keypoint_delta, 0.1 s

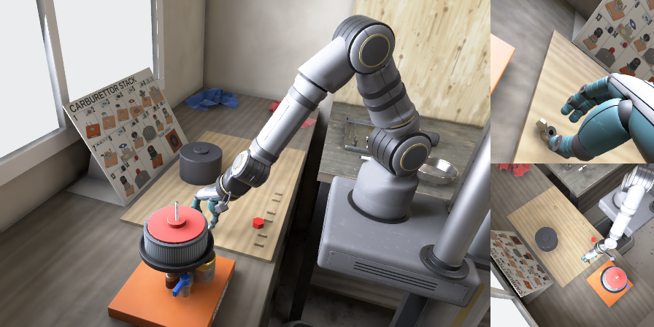R -45 555 684, 0 100 0, -79 0 62, 27, tips 13 19 105, 20 59 106, 6 60 105. Base. Camera 1430, 4 49 87, 100 -9 0

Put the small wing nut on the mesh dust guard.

R499517500504501498497501504t500500500i500500500m500500500 B500500500
